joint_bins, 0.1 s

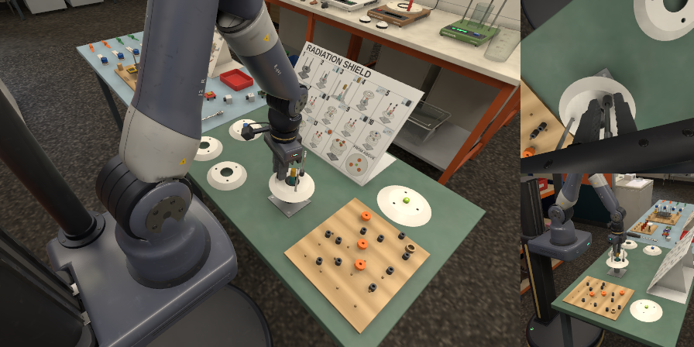R joints -6 32 113 0 35 21, 391 33 106, -1 0 -100, 26 97 0, 21. Torso joints 584. Base. Camera 11 -330 644, 45 52 -72, 77 -64 2

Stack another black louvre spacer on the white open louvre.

128 122 127 128 135 128 48 128 128 128 128
